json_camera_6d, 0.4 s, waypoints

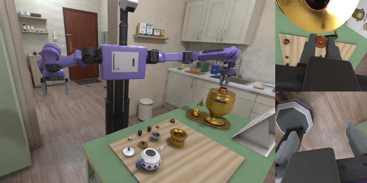R -437 6 778, -6 94 34, -94 6 -34, 94. L 592 -48 993, -7 94 33, 60 31 -74, 23. Base. Camera 578, 6 -94 -34
{"right": {"position": [-0.437, 0.006, 0.778], "rotation": [0.339, 0.336, -0.879, -0.939, 0.060, -0.340], "gripper": 0.094}, "left": {"position": [0.592, -0.048, 0.993], "rotation": [0.796, -0.150, 0.587, 0.601, 0.307, -0.738], "gripper": 0.023}, "base": [0.000, 0.000, 0.000]}

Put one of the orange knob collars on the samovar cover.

{"right": {"position": [-0.436, 0.006, 0.778], "rotation": [0.339, 0.337, -0.878, -0.939, 0.059, -0.340], "gripper": 0.094}, "left": {"position": [0.599, -0.027, 1.004], "rotation": [0.791, -0.159, 0.591, 0.609, 0.302, -0.733], "gripper": 0.010}, "base": [0.000, 0.000, 0.000]}
